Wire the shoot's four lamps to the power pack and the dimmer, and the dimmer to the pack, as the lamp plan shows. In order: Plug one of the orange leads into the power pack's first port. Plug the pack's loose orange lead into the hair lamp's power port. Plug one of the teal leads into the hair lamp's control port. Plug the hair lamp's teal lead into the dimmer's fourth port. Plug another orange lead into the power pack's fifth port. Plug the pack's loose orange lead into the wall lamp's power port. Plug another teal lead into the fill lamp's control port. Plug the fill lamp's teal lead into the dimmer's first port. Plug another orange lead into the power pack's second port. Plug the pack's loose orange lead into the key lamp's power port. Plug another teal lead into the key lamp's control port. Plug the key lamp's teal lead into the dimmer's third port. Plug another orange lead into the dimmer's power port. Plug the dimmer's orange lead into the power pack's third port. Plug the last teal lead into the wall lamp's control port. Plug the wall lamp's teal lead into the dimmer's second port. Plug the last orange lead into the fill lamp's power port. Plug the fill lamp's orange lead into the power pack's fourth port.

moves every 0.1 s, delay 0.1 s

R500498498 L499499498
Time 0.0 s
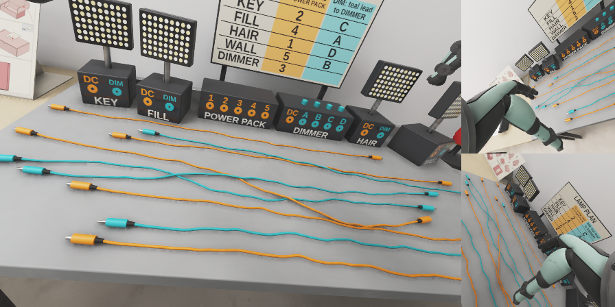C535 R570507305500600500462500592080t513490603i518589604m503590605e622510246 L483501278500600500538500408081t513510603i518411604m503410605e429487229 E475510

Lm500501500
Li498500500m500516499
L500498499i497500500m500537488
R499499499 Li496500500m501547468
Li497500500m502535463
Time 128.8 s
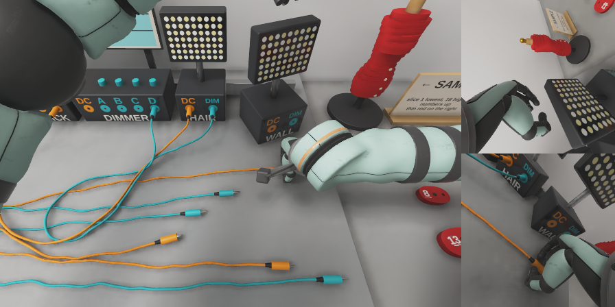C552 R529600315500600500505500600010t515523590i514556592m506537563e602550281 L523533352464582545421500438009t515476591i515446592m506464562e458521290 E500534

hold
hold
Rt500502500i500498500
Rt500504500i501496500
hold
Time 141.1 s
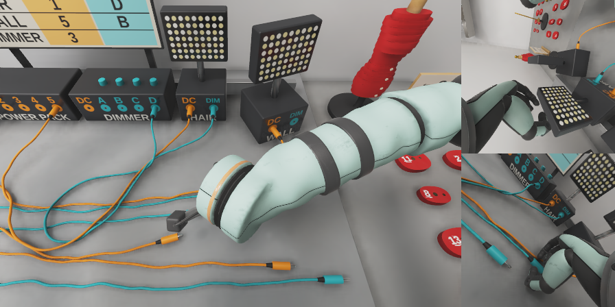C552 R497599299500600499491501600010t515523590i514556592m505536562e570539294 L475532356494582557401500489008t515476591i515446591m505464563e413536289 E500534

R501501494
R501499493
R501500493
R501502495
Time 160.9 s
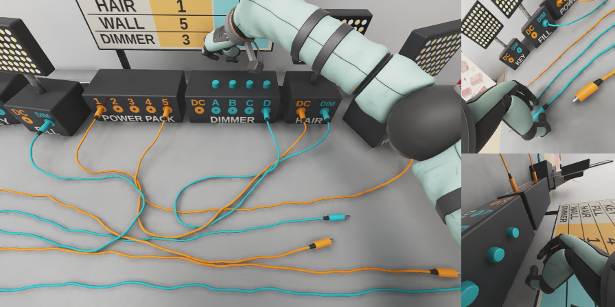C552 R496571377514582555403500525008t515524590i515554592m505536562e562546295 L354600282500600500506500400010t514476591i515444592m505463563e375514202 E500534

hold
Lt500501500
Lt500498500i500502501
Lt500495500i500504501
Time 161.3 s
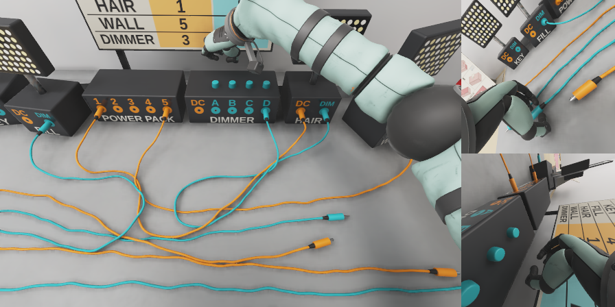C552 R496572377514582555403500525008t515524590i515554592m505536562e561547296 L354601282500600500506500400010t514476590i515445591m505463563e375515203 E500534

Li500504500
Li501505500
Li501505500
hold
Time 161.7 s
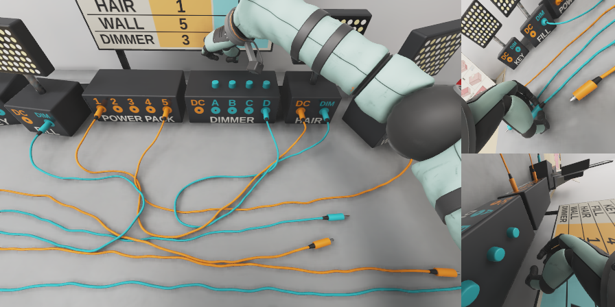C552 R496571377514582555403500525008t515524590i515554592m505536562e561547296 L354601282500600500506500400003t514472591i515449591m505463563e375515203 E500534

Lt501499498i501503498m500500499
Lt502489494i502512494m500500497
Lt503481488i504518488
Lt503480488i504519487m500500497
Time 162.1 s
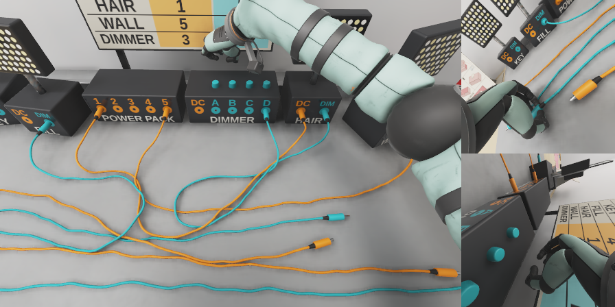C552 R496571377514582555403500525008t515524590i515554592m505536562e561547295 L354601282500600500506500400001t515471589i516451590m505463561e375515203 E500534

Lm500500497
hold
Lm500500497
Lt503481488i504519488
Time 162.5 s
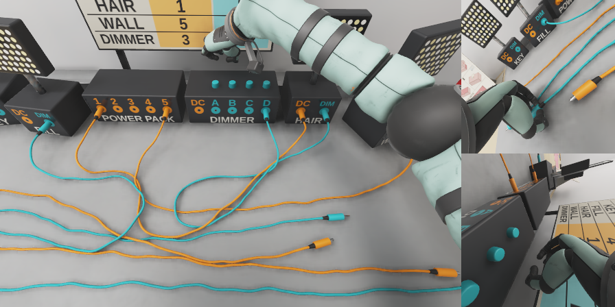C552 R496571377514582555403500525008t515524590i515554592m505536562e561547296 L354601282500600500506500400000t515470589i516452590m505463558e375515203 E500534

hold
L500498498i504519487m500500498
L500493498
R502498498 L501484499
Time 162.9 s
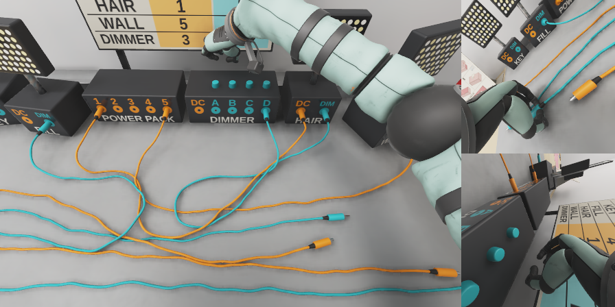C552 R496571377514582555403500525008t515524590i515554592m505536562e561546295 L354601282500600500506500400000t515469589i516452591m505463555e375515203 E500534

R503498498 L504471500500501500500t503480488i504520487m500499498
L510461502500503500500
R503498498 L526465509500509500500
L541474516500514500500
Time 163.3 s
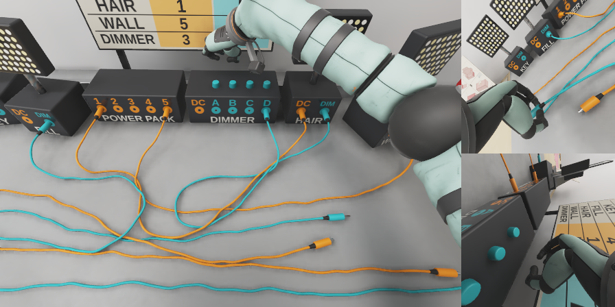C552 R496571377514582555403500525008t515524590i515554592m505536562e562547296 L358589283500600500502500400000t514469589i516452592m505462553e378511199 E500534

R502499499 L551485519500517500500
L555493521500518499500i504520485
R502498498500501500500 L556496522501519499500
L557497521501519499500
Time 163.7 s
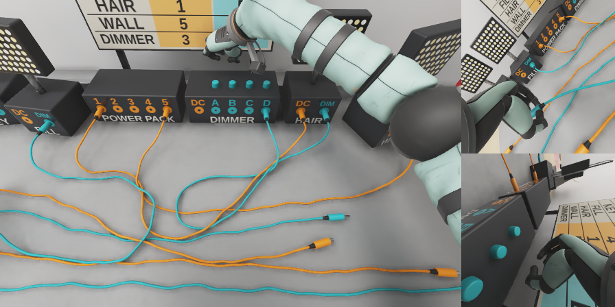C552 R497572376514582555403500525008t515524590i515554592m505536562e562547295 L380583292500600499477499403000t513469589i516452592m505462553e378510202 E500534

R502498498 L558497520500519499500
L558497521500519499500
R503499498 L558497521501519499500
L557497521501519499500
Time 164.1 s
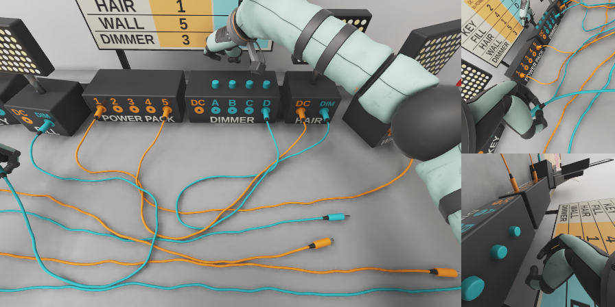C552 R497571376515582555403500526008t515524590i515554592m505536562e563547295 L405583302500600499450499413000t513469589i516452592m505462553e373514214 E500534

L557497521501519500500
R502498498 L557497521501519500500
L556497521500519499500
R503498498 L557497520500519499500
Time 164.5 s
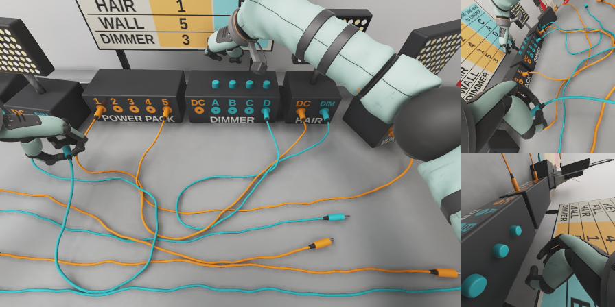C552 R498571376515582555403500526008t515524590i515554592m505536562e564547295 L429582311499600500427499432000t513469589i516452592m505462553e370527234 E500534

L557497520501518500500e519528559
R502498498 L557496520501518500500e527522558
R503498498500501500500 L557496520501519499500e533519555
R503498498 L556497520501519499500
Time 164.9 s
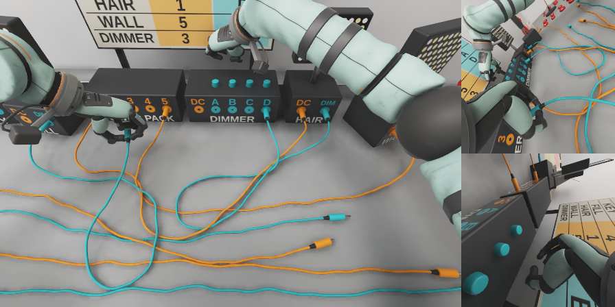C552 R498571375515582555403500526008t515524590i515554592m505536562e564547295 L454581321500600499410499455000t513469589i516452592m505462553e378538259 E500534

L556497520501518500500
R502499498 L556497520501518500500
L555497520501518499500
R503498498 L551497518501517499500
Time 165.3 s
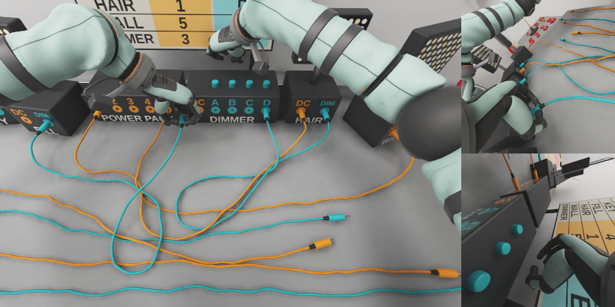C552 R499571375515582555404500527008t515524590i515554592m505536562e565547295 L479580330500600499401500483000t512469589i516452592m505462553e397545280 E500534

L540498514501513500500
L528498509501509500500
L513498504
L503498501t506481489i504520484
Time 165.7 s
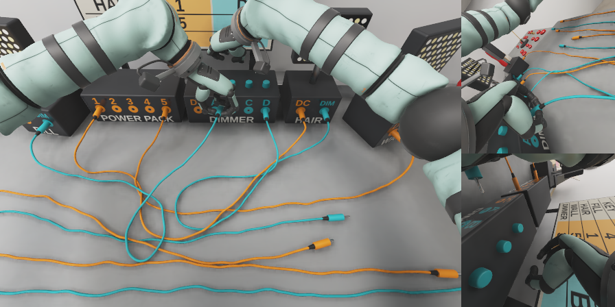C552 R499571375515582555404500527008t515524590i515554592m505536562e565546295 L495580336500600499400500501000t512469589i516452592m505462553e417546291 E500534

hold
L499499499
R501499498
hold
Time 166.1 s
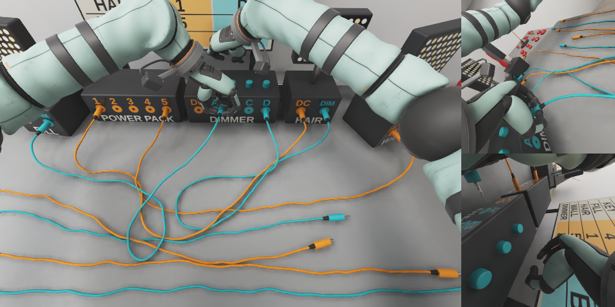C552 R499571375515582555404500527008t515524590i515554592m505536562e565547295 L495580336500600500400500501000t513469589i516452592m505462553e418547291 E500534

hold
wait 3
R501498497
R502498497
hold
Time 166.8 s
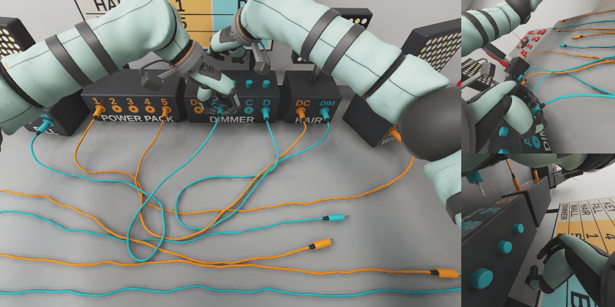C552 R499571375515582555404500527008t515524590i515554592m505536562e566547295 L495580336500600500400500501000t513469589i516452592m505462553e418547291 E500534

hold
hold
R499503499 L499503492500499500500
R498507499 L497508485500497500500
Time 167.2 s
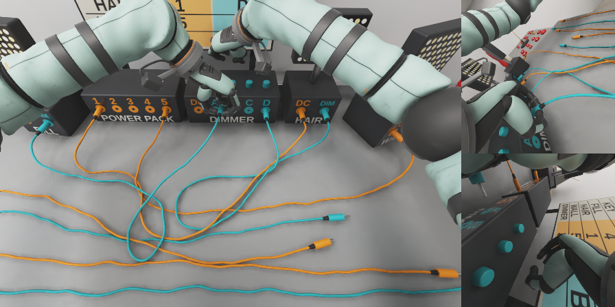C552 R500571375515582555404500527008t515524590i515554592m505536562e566547295 L495580336500600500400500501000t513469589i516452592m505462553e417547291 E500534

R499510499 L494514487500496500500
R500511499 L493517494500495500500
R500510499 L494517505500494500500
R500507498 L495514514500495500500
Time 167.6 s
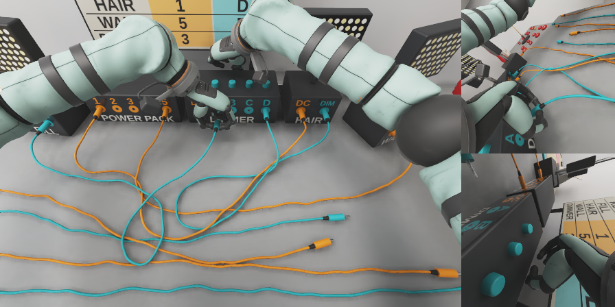C552 R499577375515582555404500527008t515524590i515554592m505536562e566549295 L492587332500600500400500494000t513469589i516452592m505462553e412550289 E500534

R500505498 L497508515
R501504499 L498503512501499500500
R501504498 L500501509501499500500
R501505498t500500501 L500500508
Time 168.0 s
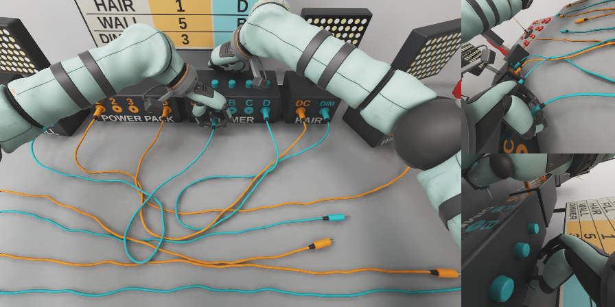C552 R499579375515582555404500527008t515525590i515555591m505536562e566551295 L491591339500600500401500490000t513469589i516452592m505462553e414553289 E500534

R500506499
hold
R500505499500500499500i500499501
Ri500500501 L500499500
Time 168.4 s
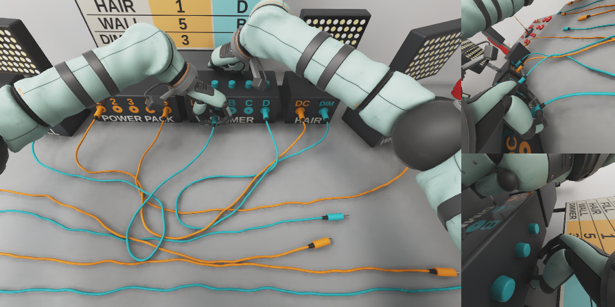C552 R499579376515582555404499527008t514525590i515555591m505536562e565552295 L491592341500600500401500490000t513469589i516452592m505462553e415553291 E500534

Rt500503499i500497499m500500499
Rt501506498i501494498m500500497 L500498500
Rt501507498i501493498 L500498502
Ri501493498m500500497 L500498503t507481489i505520484
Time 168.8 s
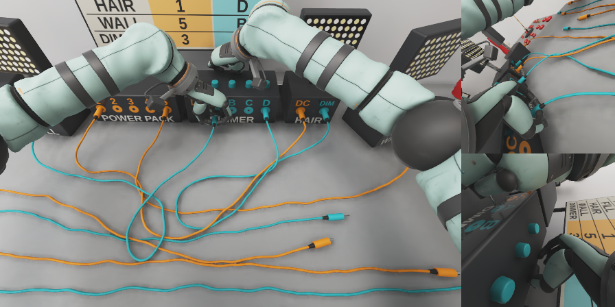C552 R499579376515582555404499527004t515528588i515554590m505536560e565551295 L491592341500600500401500489000t513469589i516452592m505462553e415553290 E500534

Rm500500497 L500498503
Rt499493503i499502503m500500503 L500498503
R502504497i499503503m500500505 L501498503500499501500
Rt499492503i499503503
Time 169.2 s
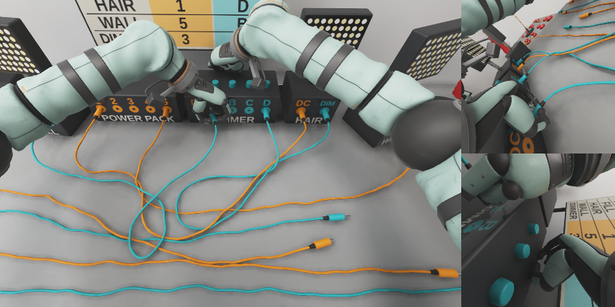C552 R499579376515582555404499527002t515529589i515553590m505536560e565551295 L491591343500600500401500489000t518469589i515452592m505462553e416553291 E500534

Rt500493502i499503503 Lt500481490
hold
R500499500500500500500t501495502
hold
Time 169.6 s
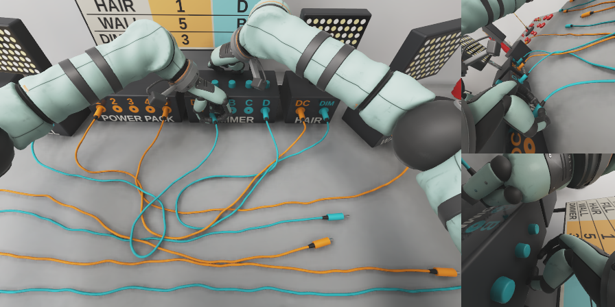C552 R499579376515582555404499527009t514524590i515554591m505536563e565551295 L491591343499600500401499489000t518469590i515452592m505462553e417553291 E500534

hold
Rt501499501
R501501499 L500499499
hold
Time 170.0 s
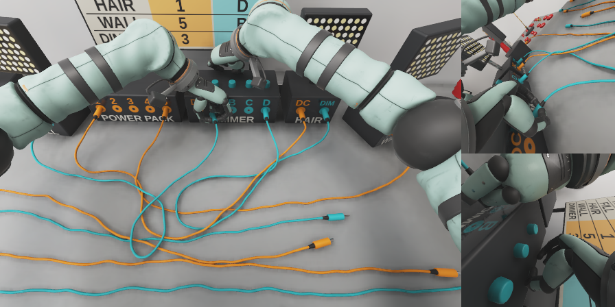C552 R499579376515582555404499527010t514523591i514554592m505536563e565551295 L491591343499600500401499489000t518469590i515452592m505462553e417553291 E500534

Rt501500501 L500499500
hold
L500499500
hold
Rt501500500
Rt501501500
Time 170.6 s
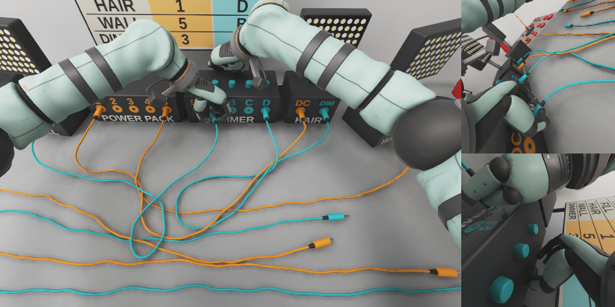C552 R499579376515582555404499527009t514523591i514555592m505536563e565551295 L491591343499600500401499489000t518469590i515452592m505462553e417553291 E500534

Ri500501500
R500504499 Lt499481488i505520483
R500506499
Rt501501500
Ri500499500
hold
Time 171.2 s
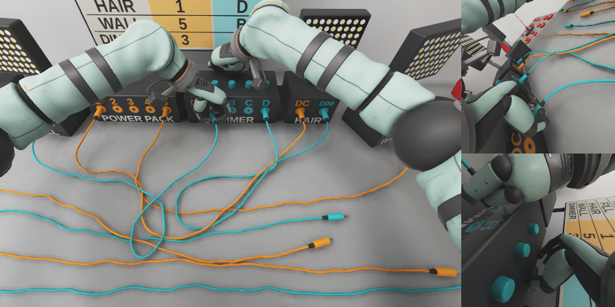C552 R499579376515582556404499527009t514524590i514556592m505536563e565552295 L491592344499600500401499489000t517469590i515452592m505462553e417553291 E500534

hold
Rt502502500 L500499501
Ri500498501 L500499503
L499499505
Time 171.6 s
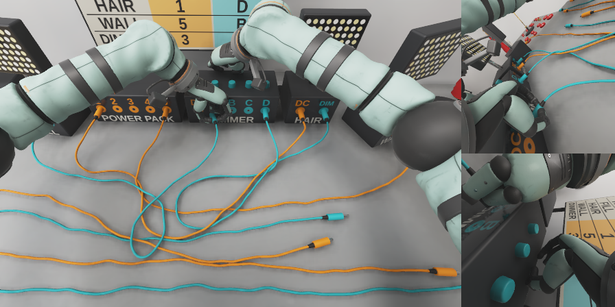C552 R499579376515582556404499528009t514524590i514556591m505536563e565552295 L491592344499600500401499489000t517469590i515452592m505462553e417553291 E500534

Rt502502499 L499499507
L498499508
Ri500497500 L497500509500500500500
Rt500500501 L496500510
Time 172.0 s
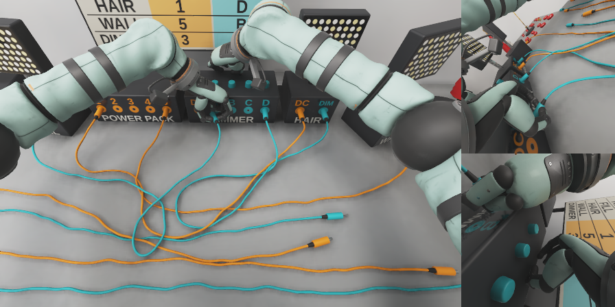C552 R499579376515582556404498528008t516525589i514556592m505536563e565552296 L491592345500600500401500489000t520469590i515452591m505462553e418553292 E500534

Rt499499501i501497500 L496500510t498481487i505519486
L498500506
Rt499498501i501497500
Rt499498501
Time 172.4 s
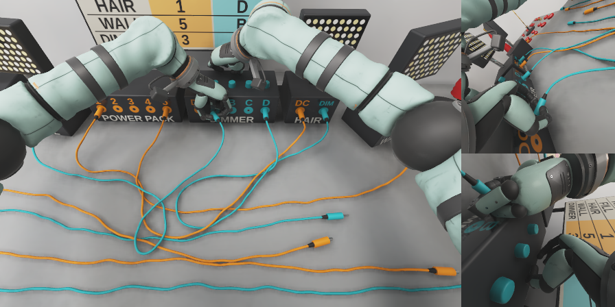C552 R499579376515582556404498528007t515526590i514555592m505536563e565552296 L491592348500600501401500489000t522469589i515452591m505462553e420554293 E500534

hold
Rt499499501
L497499503
Ri501496499 L498499498
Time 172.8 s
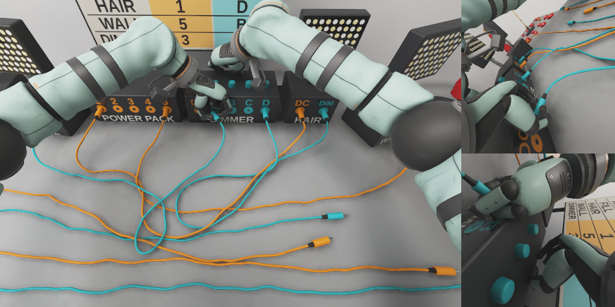C552 R499579376515582556404498528008t514525590i514555592m505536563e565552296 L491592348500600501401500490000t522468589i515452591m505463552e420554293 E500534

Rt500499501 L499497491
L500488482500500500500
L504482473500504500500
L516487464499512500500
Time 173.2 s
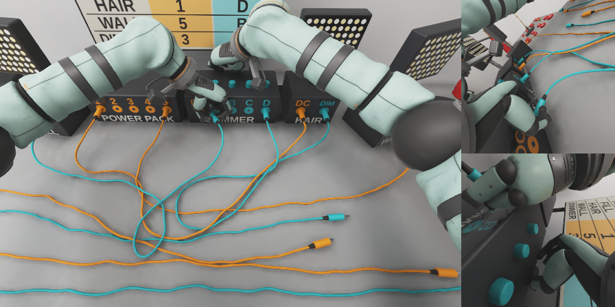C552 R499579376515582556404499528008t514524590i515554591m505536563e565552295 L491590343499600502401500489000t521469589i515452591m505462553e416552291 E500534

L525498461498519500500
Rt501500501 L527513465498521500500
L523523472499518500500
Rt502500501 L513525484499510500500
